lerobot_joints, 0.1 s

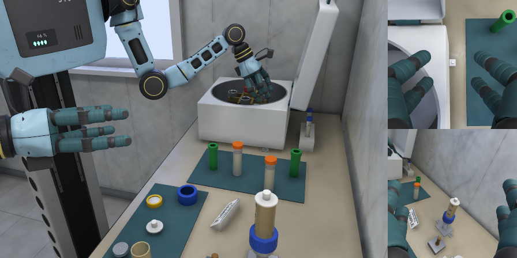R joints 60 71 -77 107 -5 30 149, 518 -132 401, 40 91 -10, 89 -36 29, 112, tips 19 -66 131, 19 66 131, -19 66 131, -19 -66 131. L joints 13 1 50 112 5 -96 61, 415 525 225, 46 18 -87, 36 -93 0, 48, tips 19 32 131, 19 -32 131, -19 -32 131, -19 32 131. Torso joints 836. Base. Camera 903 -361 602, -61 65 -45, 75 66 -5
{"right_j1.pos": 59.8, "right_j2.pos": 71.2, "right_j3.pos": -76.7, "right_j4.pos": 107.5, "right_j5.pos": -4.9, "right_j6.pos": 29.6, "right_j7.pos": 149.3, "right_grip.pos": 100, "right_thumb_x.pos": 18.6, "right_thumb_y.pos": -65.8, "right_thumb_z.pos": 131.2, "right_index_x.pos": 18.6, "right_index_y.pos": 65.7, "right_index_z.pos": 131.2, "right_middle_x.pos": -18.6, "right_middle_y.pos": 65.7, "right_middle_z.pos": 131.2, "right_ring_x.pos": -18.6, "right_ring_y.pos": -65.7, "right_ring_z.pos": 131.2, "left_j1.pos": 13.4, "left_j2.pos": 1.2, "left_j3.pos": 50.2, "left_j4.pos": 112.4, "left_j5.pos": 5.2, "left_j6.pos": -96.0, "left_j7.pos": 60.8, "left_grip.pos": 43, "left_thumb_x.pos": 18.5, "left_thumb_y.pos": 32.3, "left_thumb_z.pos": 131.1, "left_index_x.pos": 18.6, "left_index_y.pos": -32.4, "left_index_z.pos": 131.4, "left_middle_x.pos": -18.6, "left_middle_y.pos": -32.4, "left_middle_z.pos": 131.1, "left_ring_x.pos": -18.6, "left_ring_y.pos": 32.3, "left_ring_z.pos": 131.2, "t1.pos": 836.3, "forward.pos": 0.0, "left.pos": 0.0, "turn_left.pos": 0.0}

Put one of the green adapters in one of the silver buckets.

{"right_j1.pos": 59.9, "right_j2.pos": 71.2, "right_j3.pos": -76.8, "right_j4.pos": 107.5, "right_j5.pos": -4.9, "right_j6.pos": 29.6, "right_j7.pos": 149.3, "right_grip.pos": 100, "right_thumb_x.pos": 18.6, "right_thumb_y.pos": -65.8, "right_thumb_z.pos": 131.2, "right_index_x.pos": 18.6, "right_index_y.pos": 65.7, "right_index_z.pos": 131.2, "right_middle_x.pos": -18.6, "right_middle_y.pos": 65.7, "right_middle_z.pos": 131.2, "right_ring_x.pos": -18.6, "right_ring_y.pos": -65.7, "right_ring_z.pos": 131.2, "left_j1.pos": 13.3, "left_j2.pos": 0.2, "left_j3.pos": 45.4, "left_j4.pos": 110.1, "left_j5.pos": 8.7, "left_j6.pos": -95.6, "left_j7.pos": 55.0, "left_grip.pos": 42, "left_thumb_x.pos": 18.5, "left_thumb_y.pos": 31.7, "left_thumb_z.pos": 131.1, "left_index_x.pos": 18.6, "left_index_y.pos": -31.6, "left_index_z.pos": 131.3, "left_middle_x.pos": -18.6, "left_middle_y.pos": -32.9, "left_middle_z.pos": 131.8, "left_ring_x.pos": -18.6, "left_ring_y.pos": 32.5, "left_ring_z.pos": 131.1, "t1.pos": 836.3, "forward.pos": 0.0, "left.pos": 0.0, "turn_left.pos": 0.0}
